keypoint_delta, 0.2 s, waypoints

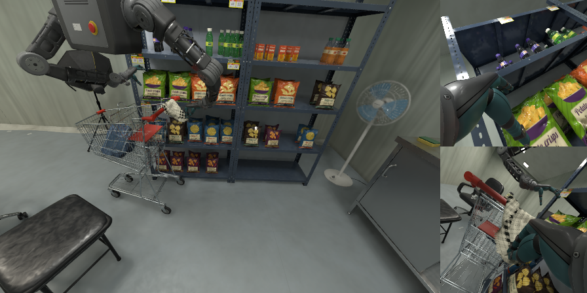R -216 508 1166, -39 92 6, -91 -39 15, 0, tips 14 42 125, 21 51 126, 3 48 126, -12 47 121. L -572 283 1339, 35 51 79, -21 86 -46, 96, tips 15 12 123, 21 -106 124, 4 -106 125, -13 -107 122. Base. Camera 1438, 3 55 84, 100 -6 0

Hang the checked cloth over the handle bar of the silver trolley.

R481539503490496502491494502t505530485i498481491m502490495r500501500 L500500500500501500500501500 B500500500
